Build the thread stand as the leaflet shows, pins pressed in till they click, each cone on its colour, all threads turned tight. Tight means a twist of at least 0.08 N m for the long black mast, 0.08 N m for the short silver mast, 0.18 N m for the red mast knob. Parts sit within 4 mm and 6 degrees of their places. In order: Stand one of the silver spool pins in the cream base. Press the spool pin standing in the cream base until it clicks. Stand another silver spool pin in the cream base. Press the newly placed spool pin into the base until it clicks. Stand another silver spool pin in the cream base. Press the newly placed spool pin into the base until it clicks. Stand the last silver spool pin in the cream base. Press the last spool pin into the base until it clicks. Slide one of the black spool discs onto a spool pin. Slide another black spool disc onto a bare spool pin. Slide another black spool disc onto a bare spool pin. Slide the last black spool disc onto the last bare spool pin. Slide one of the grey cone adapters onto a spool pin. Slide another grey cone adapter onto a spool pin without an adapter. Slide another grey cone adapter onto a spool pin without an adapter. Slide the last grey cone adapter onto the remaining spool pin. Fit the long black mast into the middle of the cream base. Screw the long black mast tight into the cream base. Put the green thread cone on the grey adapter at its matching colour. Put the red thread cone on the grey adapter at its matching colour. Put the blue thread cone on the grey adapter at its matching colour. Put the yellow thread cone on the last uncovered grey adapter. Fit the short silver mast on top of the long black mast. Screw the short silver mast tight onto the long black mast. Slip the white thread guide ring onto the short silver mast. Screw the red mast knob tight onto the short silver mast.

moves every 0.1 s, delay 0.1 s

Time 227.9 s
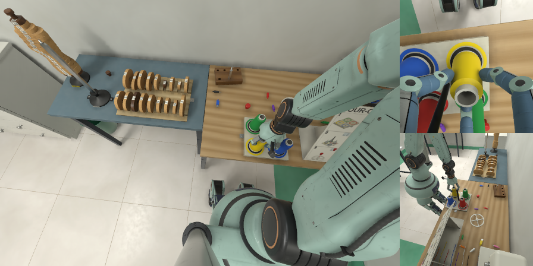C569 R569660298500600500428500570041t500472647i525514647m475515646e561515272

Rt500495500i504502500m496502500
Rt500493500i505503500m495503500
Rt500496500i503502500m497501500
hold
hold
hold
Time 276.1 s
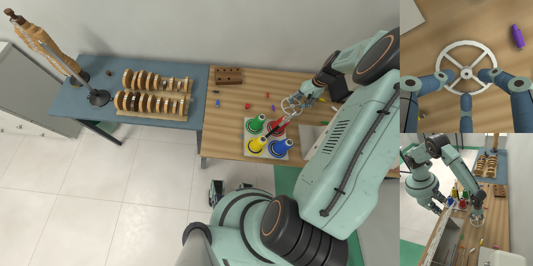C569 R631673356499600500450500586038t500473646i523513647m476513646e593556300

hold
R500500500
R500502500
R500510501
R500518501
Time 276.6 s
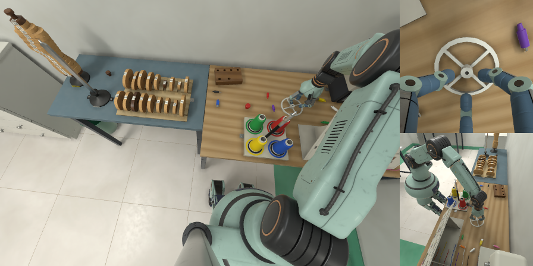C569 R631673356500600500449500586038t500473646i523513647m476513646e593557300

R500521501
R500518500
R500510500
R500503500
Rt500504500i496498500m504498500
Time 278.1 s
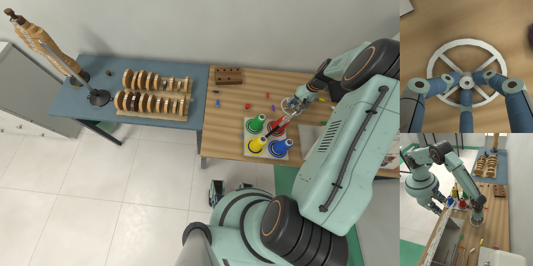C569 R631682357500600500448500585020t500482647i516509646m486508647e595562302

Rt500502499i498499499m501499499
Rt500506496i492495496m508495496
Rt500511494i485490493m515492492
Rt500515492i482489490m519490489
hold
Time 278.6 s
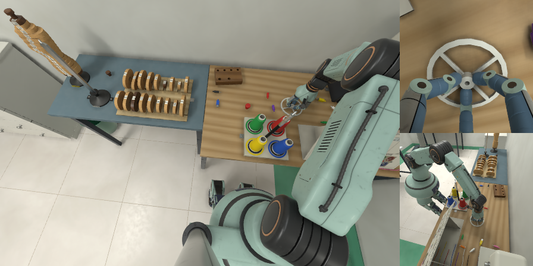C569 R631682357500600500448500585016t500484647i515509646m487507646e595562302

Rm517492490
hold
R500501500t500514493
R500499500
R499488498
R496474496500499500500t500512495i486491493m515494492
R490461490500496500500t500510495i489492494m513496493
R484453484500494500500
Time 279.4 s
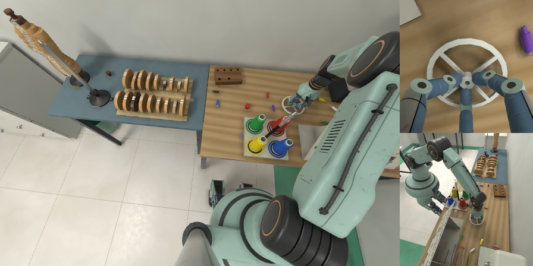C569 R630675355500600500447500585015t500485647i515509646m488507646e593558301

R481450480500493500500i487491493m513494493
R479450478500493500500t500511494i484490491m514493492
R479452478499493500500t500513493i482489490m516492490
R478451478499492500500t500514493m517492490
R478453477499492501500
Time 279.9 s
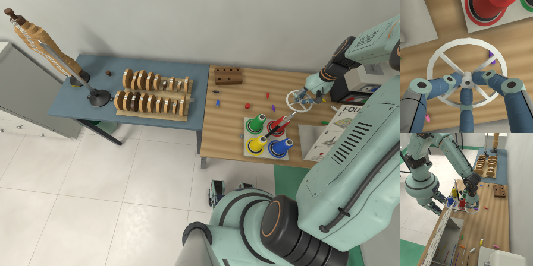C569 R618646344501600501435500576015t500485646i516509646m488507646e581530285

R478452477499493501500
R478451477499493500500
R478452478499493500500
R477451477499493501500
R477454476499493501500
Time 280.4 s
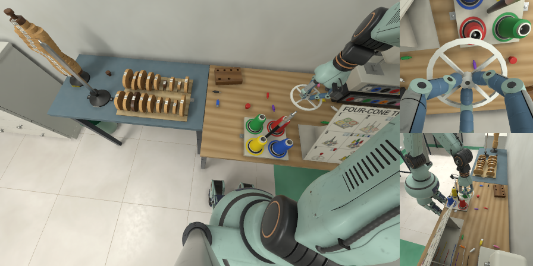C569 R605620331500600500426500567015t500485646i516509646m488507646e568513266

R475457473499493500500
R471462471499493500500
R468477468500493501500
R468493466500493501500
R474503472499495501500
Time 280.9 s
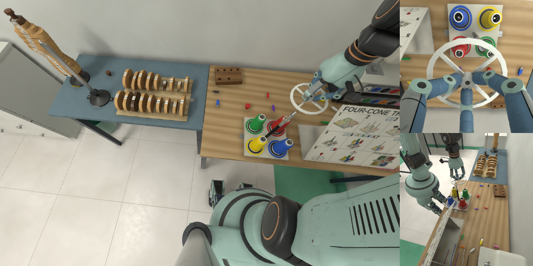C569 R591605317500600501418500558015t500485646i516509646m488507646e558505248

R482506481499497500500
R491505491
hold
R500500500499500501500
hold
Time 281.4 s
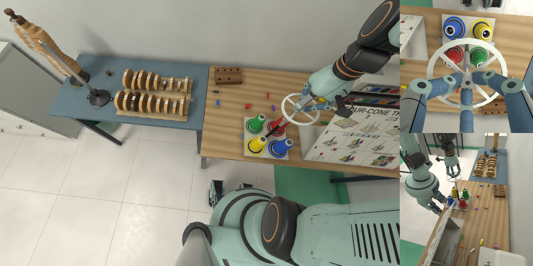C569 R584607310501600500416500555015t500485646i516509646m488507646e554504239

hold
R500500501m517493491
R500502501500499500500
R500504501500498500500
R500506501500497500500
R501506501
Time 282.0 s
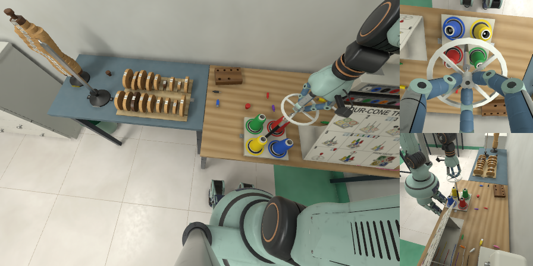C569 R584607310500600500415500553015t500485646i516509646m488507646e554504240

R501506501500499500500
R500505500
R500505500
R500506500
R500506500
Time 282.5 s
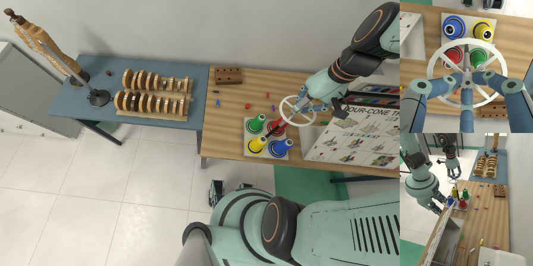C569 R585611311500600500414500552015t500485646i516509646m488508646e555504242

R500505500
R500505500i482489489m517493490
R500506500t501513494
R500506500
R500505500t501509496i486491493m512496494
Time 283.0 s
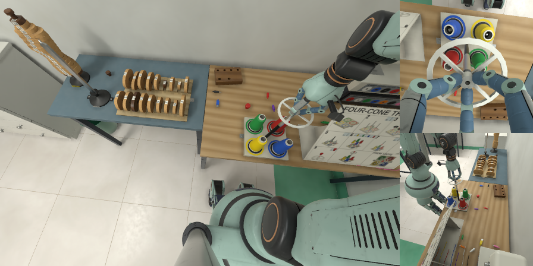C569 R585614311500600500414500552015t500485646i516509646m489508646e556504244

R500505500t501508496i487492493m511496494
R500506500t501509496
R499506500t501509496i485491492
R499505500
R500505500
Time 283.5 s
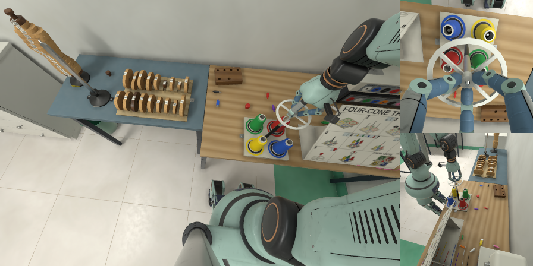C569 R584617311500600500414500552016t500485646i516509646m488508646e556505246

R500500500t501510496m512495494
Rt501511495i484491492m514494493
Rt501511495i483490491
Rt501511494i484490491
Rt501511494
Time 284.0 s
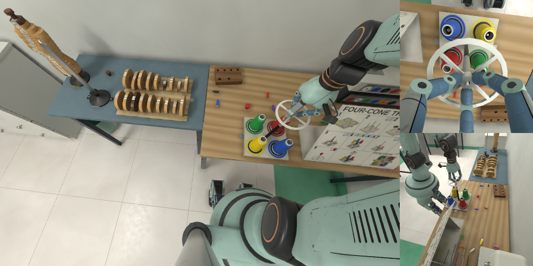C569 R584617311500600500414500552016t500485647i515509646m488508646e556505246

hold
Rt501510495i485491492m514495493
Rt500505498i493495497m507497497
Rt500499500i500500501m499500500
Rt500498500i502501500m498501500
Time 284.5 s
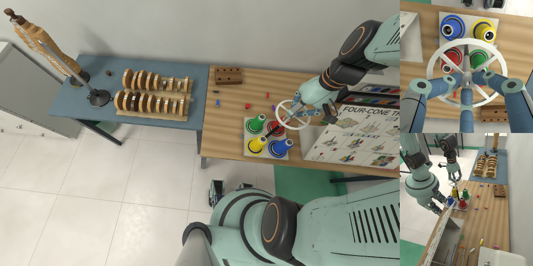C569 R584617311500600500414500552016t500484647i516509646m488508646e556505246

Rt500496500i504502500m496502500
Rt500494500i505503500m494504500
Ri506504500
Ri505504500
Ri504503500m498501500
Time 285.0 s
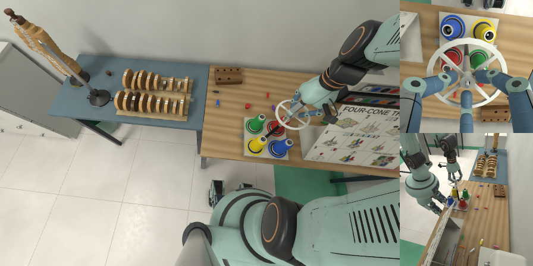C569 R584617311500600500414500552030t500477647i521512646m481511646e556505246

Ri502501500
Ri500499500
Ri499499500
hold
Rt500498500i501501501m498501500
R500492500t500493500i505503501m494503500
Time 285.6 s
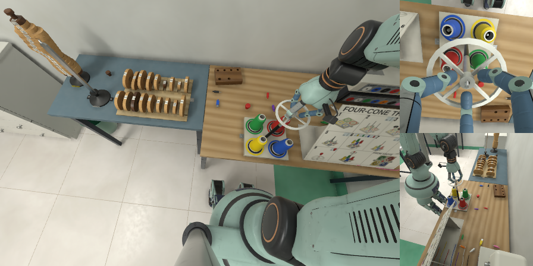C569 R584617311500600500414500552032t500477647i523513646m480512646e556505246

R500479500501499500500
R496475512501496500500i502501500
R488480530500492500500
R483495544499489500500
R481511550500488500500
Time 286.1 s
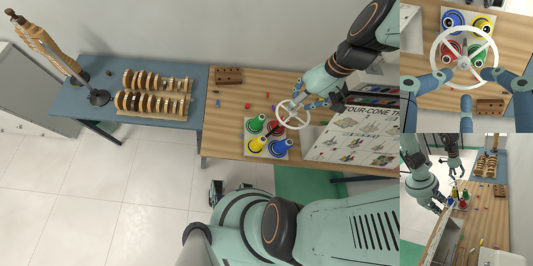C569 R581608320500600500410500544044t500470647i526515647m474515647e557506249

R482523548501488500500
R483532544501487500500
R485539538501487500500
R487545534501487501500
R490549528501487501500
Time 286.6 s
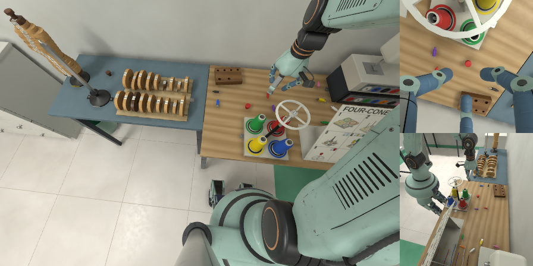C569 R573621341501600500403501524044t500470647i526515647m474515647e559513269

R492553522501487500500
R493556517501487500500
R495557513501488500500
R496555510501488500500
R497554508501489500500
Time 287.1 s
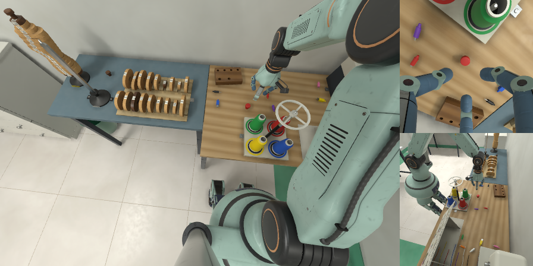C569 R569649353500600500400500500044t500470647i526515647m474515647e560528290

R498545506501492500500
R499534504501496500500
R500519501
R500507499
R500501500500500500500
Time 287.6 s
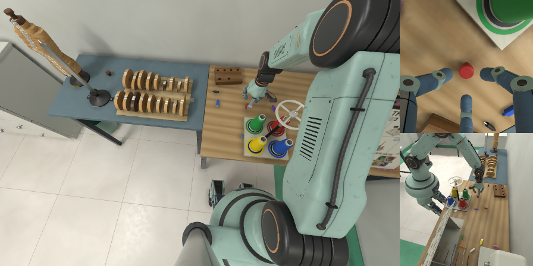C569 R568670356500600500401500488044t500470647i526515647m474515647e561541301

R500500500
hold
R500506500
R499516501t500502500i498499500m501500500
R499522502t500503499i497498499m503499499
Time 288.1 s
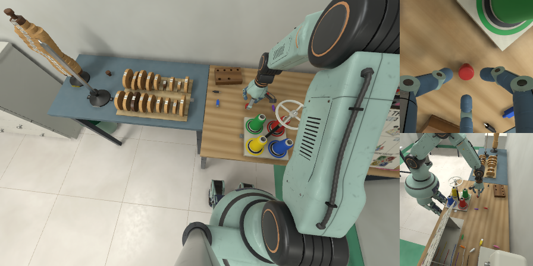C569 R568673356500600500401500488044t500470647i526515647m474515647e561543303

R500521501t500507498i491495497m508495497
R500515500t500503499i497498499m503498499
Rt500506498i492496497m507496497
Rt500500501i499500500m500500501
Rt500505499i494496498m506496498
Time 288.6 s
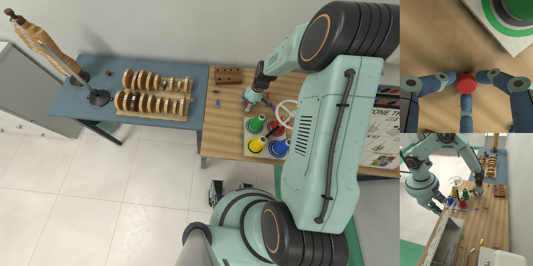C569 R568680356500600500401500488031t500476645i520511645m480512645e561548305

Rt500501502i500500503m500500503
Rt500502501i500500502
Rt500499500i501501501m499501501
Rt500507497i492495496m509495496
Rt500512495i485491492m515491492
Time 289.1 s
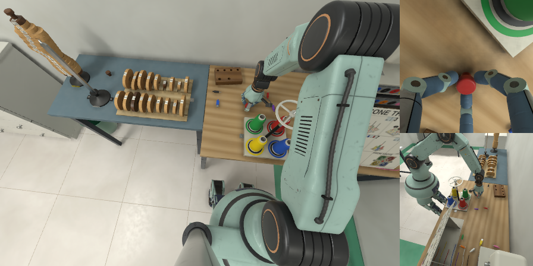C569 R568680356500600500401500488027t500478646i518511646m481511647e561547305

Rt500513495i485491492m515491492
Ri486492493
hold
hold
R500486500
R500471499
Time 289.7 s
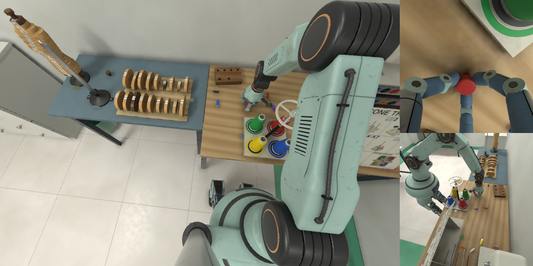C569 R568680356500600500401500488022t500481645i516509645m483510645e561547305

R501456497
R502448495
R504444492
R505442489
R505444485
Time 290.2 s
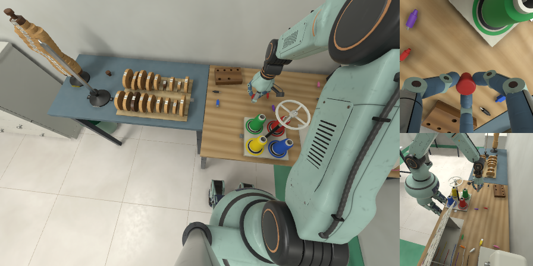C569 R569651353500600501401500488022t500481645i516509645m483510645e560528290

R506445483
R508447478
R510448474
R511452470
R512455467
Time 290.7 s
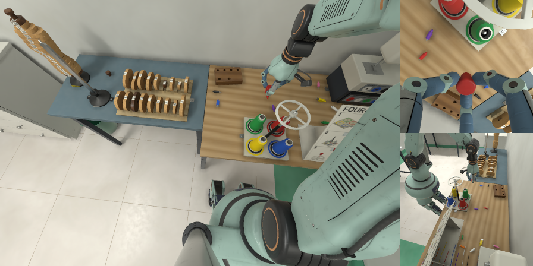C569 R573625342500600501401500488022t500481645i516509645m483510645e559515272

R515460462
R517467457
R518476454
R517483454
R513491463
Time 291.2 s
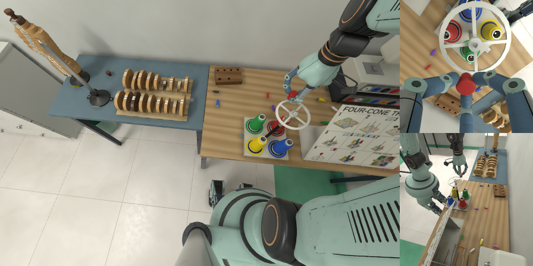C569 R581606317500600501401500488022t500481645i516509645m483510645e555504244

R510495474
R506498487
hold
hold
Ri486493493m514492493
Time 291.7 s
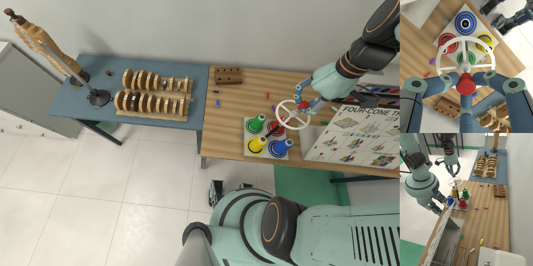C569 R584605310500600500401500488022t500481645i516509645m483510645e553503238

R500501500
R500503500
R501505501
R501505501
R501505501
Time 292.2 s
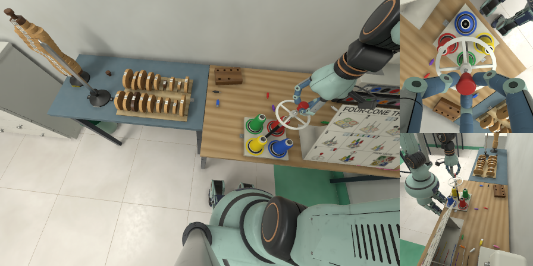C569 R584606310500600500401500488022t500481645i516510645m483510645e554504239

R501505500
R500506500
R500506500
R500505500
R500505500
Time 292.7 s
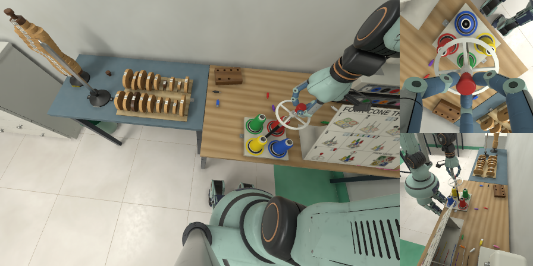C569 R585609310500600500401500488022t500481645i516510645m483510645e554504241

R500506500
R500506500
R500505500
hold
R500500500
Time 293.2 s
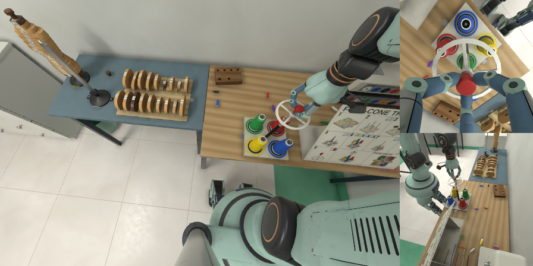C569 R585611310500600500401500488022t500481645i516510645m483510645e555504242

hold
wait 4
R500500500500524500500
R500500500500547500500
R499500500500556500500
R499500501500556500500
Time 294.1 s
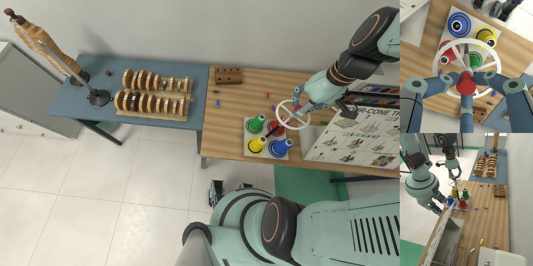C569 R584611310500600500405500532022t500481645i516509645m484510645e555504242

R499500501500557500500
R499501501500557501500
R499501500500557501500
R500500500500557500500
R499500501500556500500
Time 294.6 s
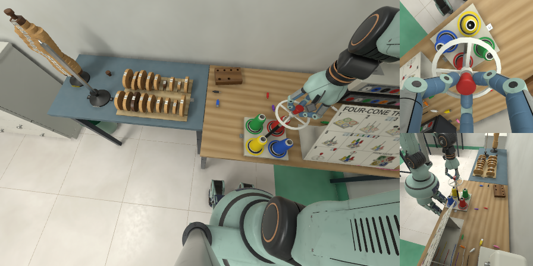C569 R584611310500600500481500598022t500481645i516509645m484510645e555504242

R499501501500556500500
R500501501500557500500
R500500501500557500500
R499500501500556500500
R499501501500556500500
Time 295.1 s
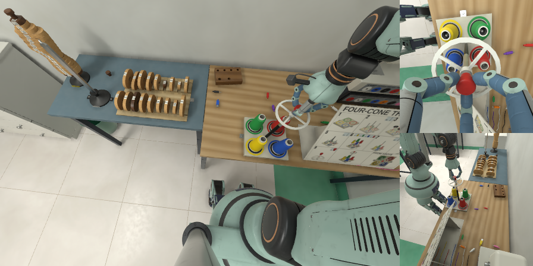C569 R584611311500600500575500566022t500481645i516509645m483510645e555504242

R500501501500557500500
R500500501500557500500
R500501501500556500500
R500501501500556500500
R500500501500557500500
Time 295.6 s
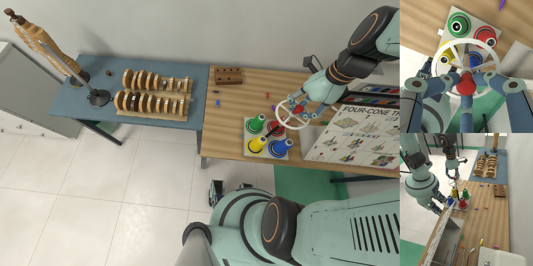C569 R584612311500600500594500467022t500481645i515510645m483510646e555504243

R500501501500557500500
R500501501500556500500i485493493
R500501500500556500500
R500501500500556500500
R500501500500553500500
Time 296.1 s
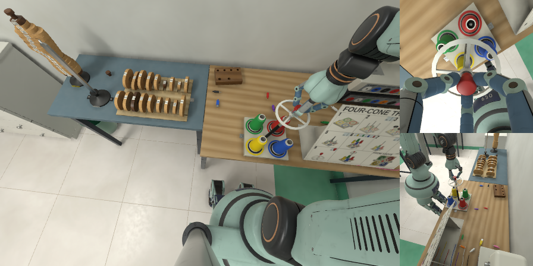C569 R584612311500600500518500402022t500482645i516510645m483511646e555504243

R500501501500533500500
R500501501500512500500
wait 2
R500500500
hold
R500500501500500500500
hold
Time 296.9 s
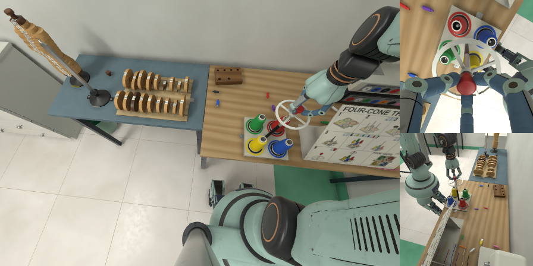C569 R585611311500600500477500403022t500481645i516510646m483511646e555504243

Rt500508497i487494494m512492494
Rt500503499i494497498m505496498
Rt500499500i501500500m499500500
Rt500497500i502501500m498501500
hold
R500501500
R500501500500498500500
R500500500500479500500
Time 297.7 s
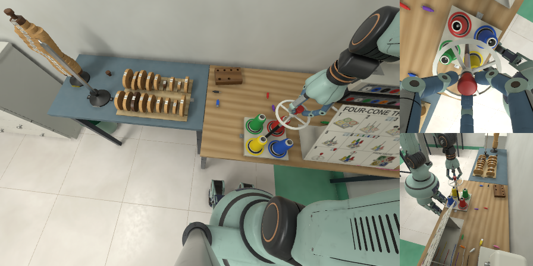C569 R585612311500600500477500403028t500479645i518512646m481512646e555504242

R499500500500456500500t500501500
R499501500500444500500
R500501500500440500500
R500500500500439500500
R500500500500439500500
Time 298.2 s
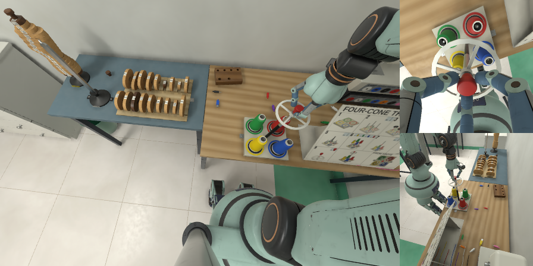C569 R584612311500600500560500420027t500479645i518512646m481512646e555504243

R500500500501439500500
R500500500501439500500
R500500500500440500500
R500500500499440500500
R500500500500441500500
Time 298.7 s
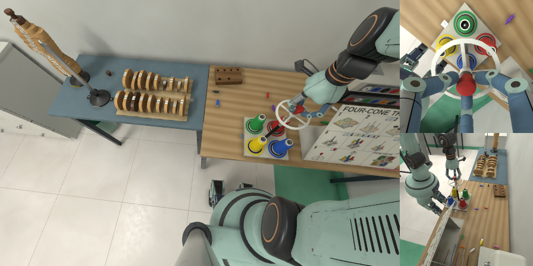C569 R584612311500600500598500521027t500479645i518512646m481512646e555504242

R500500500500440501500
R500500500500439500500
R500500500500440500500
R500500500500440500500
R500500500500439500500t500500499
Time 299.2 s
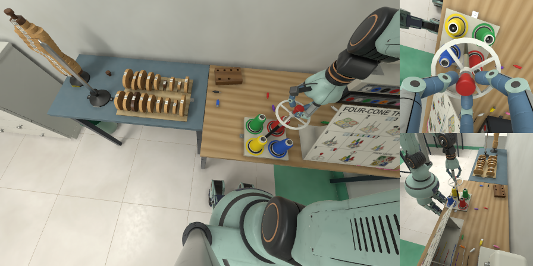C569 R584612310500600500524500597028t500479646i518512646m481512646e555504242

R500500500500440500500
R500500501500440500500
R500500501500440500500
R500500500500440500500
R500500500500440500500
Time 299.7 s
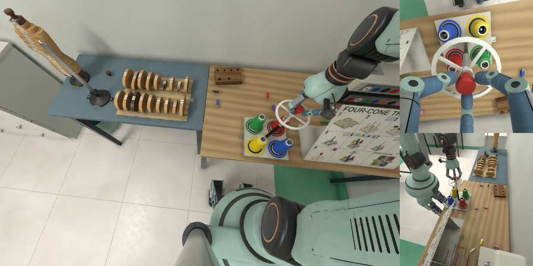C569 R584612311500600500423500564028t500478645i518512646m481512646e555504242

R500500500500439500500t500502500
R500500500500440500500
R500500500500439500500
R500500500500439500500
R500500500500442500500t500498501i502500501m501498501
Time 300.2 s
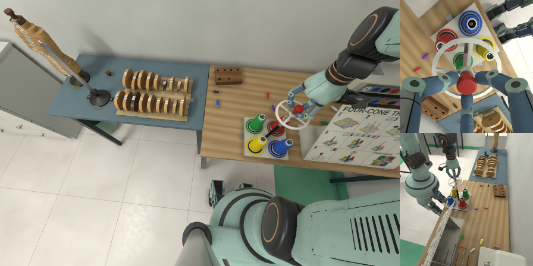C569 R584612311500600500415500447027t500479645i518512646m481512646e555504243

R500500500500461500500t500497502m503497501
R500500500500484500500t500497501
Rm505497500
Rm503498500
Rt500506498i493496497m507496496
Rt500512496i486492493m514492492
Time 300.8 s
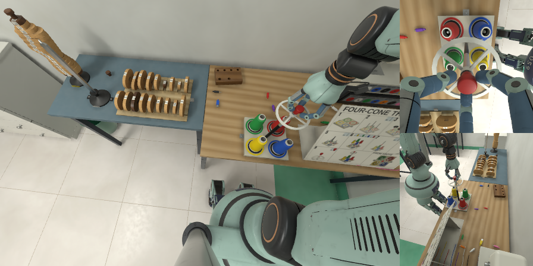C569 R584612311500600500439500421028t500476646i520512647m484509648e555504242

Rt500516494i481489490m519489488
Rt500511495i484490491m517491490
Rt500507497i488493494m513493493
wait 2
R500500500500525500500
R500500500500550500500
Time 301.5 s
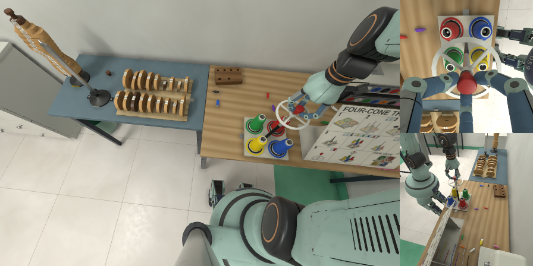C569 R584612311500600500428500431022t500480645i518510646m485509646e555504242

R500500500500559500500t500508496i487493493m514492492
R500500500500560500500t500510496i485492493m516491491
R500500500500561500500t500512495i483491491m517490490
R500500500500560500500t500512494i482491490m518490489
R500500500500560500500
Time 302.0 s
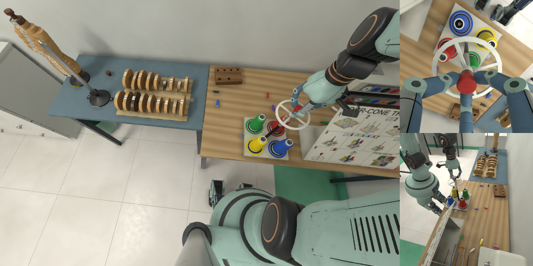C569 R584612311500600500403500523022t500480645i518510646m485508646e555504242

R500500500500560500500
R500500500500560500500
R499500500500559500500
R499500500500561500500
R499500500500561501500
